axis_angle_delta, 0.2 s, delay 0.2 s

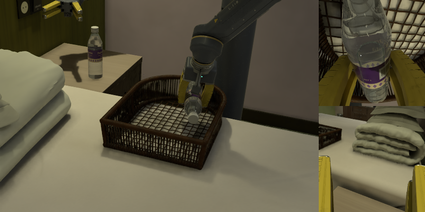R 638 -315 199, 49 87 -7, 87 -49 1, 110. L 428 342 83, -11 -33 -94, 84 -53 9, 51. Camera 1139 1347 686, -45 -77 -46, -87 48 5

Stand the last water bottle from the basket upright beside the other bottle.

right position: 0.0 0.0 0.0
left position: 2.3 -5.2 7.6; rotation: 0.06 -0.86 -0.50 8.1; gripper: 4.0
